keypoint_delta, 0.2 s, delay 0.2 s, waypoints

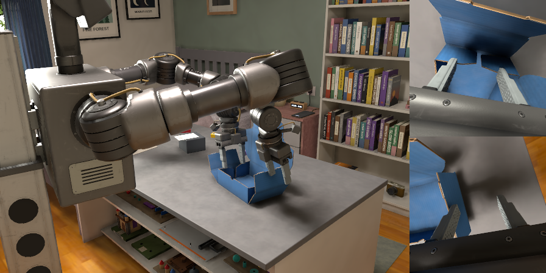R 216 483 1062, 25 96 13, 48 0 -88, 65. L 90 528 1288, 9 99 -13, 88 -1 48, 69. Base. Camera 1209, -1 31 95, 100 3 0

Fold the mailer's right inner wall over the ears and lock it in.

R479509544497499504500499496 L502515501501501502493498497 B500500501
